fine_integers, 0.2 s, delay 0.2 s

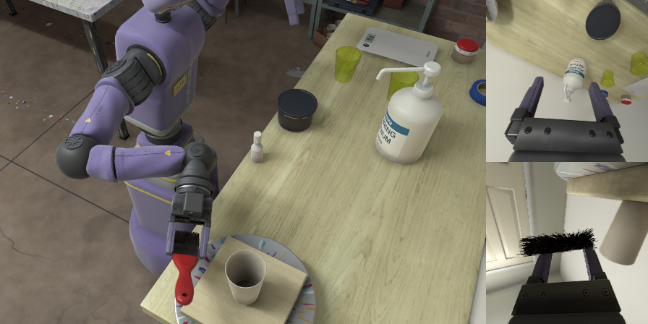R 394 -460 157, 38 -91 -18, 88 41 -23, 45. L 388 22 338, 38 -17 -91, -18 95 -26, 68. Camera 626 -724 801, -27 57 -77, 90 43 0
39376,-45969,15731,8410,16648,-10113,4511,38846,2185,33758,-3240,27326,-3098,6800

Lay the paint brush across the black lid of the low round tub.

39257,-37928,18374,7215,17988,-8702,3566,38849,2216,33756,-3241,27319,-3105,6800
